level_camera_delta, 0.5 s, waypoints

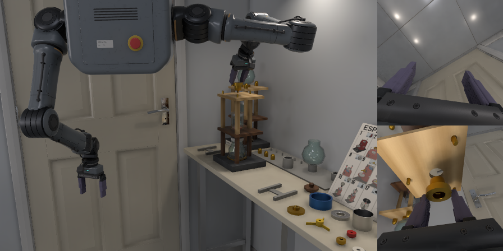R 215 163 1598, -20 86 46, -92 0 -39, 44. L -423 611 1414, 0 100 0, -93 0 37, 94. Base. Camera 1357, 0 22 97, 100 2 0

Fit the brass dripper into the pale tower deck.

R500509501500500501490 L500500500 B500500500
